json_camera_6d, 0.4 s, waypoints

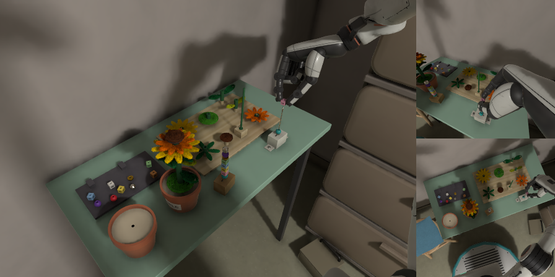R 214 -115 785, -32 89 31, -73 -44 51, 1, tips 23 50 176, 23 82 178, 10 63 93, -14 60 83, -31 58 75. Base. Camera 1368, -2 -74 -67
{"arm": {"position": [0.214, -0.115, 0.785], "rotation": [-0.599, 0.065, -0.798, -0.733, -0.444, 0.515], "gripper": 0.001, "thumb": [0.023, 0.050, 0.176], "index": [0.023, 0.082, 0.178], "middle": [0.010, 0.063, 0.093], "ring": [-0.014, 0.060, 0.083], "little": [-0.031, 0.058, 0.075]}, "base": [0.000, 0.000, 0.000]}

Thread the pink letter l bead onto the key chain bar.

{"arm": {"position": [0.213, -0.113, 0.785], "rotation": [-0.599, 0.065, -0.798, -0.733, -0.444, 0.515], "gripper": 0.000, "thumb": [0.023, 0.053, 0.175], "index": [0.023, 0.077, 0.177], "middle": [0.009, 0.063, 0.095], "ring": [-0.014, 0.060, 0.083], "little": [-0.030, 0.057, 0.076]}, "base": [0.000, 0.000, 0.000]}
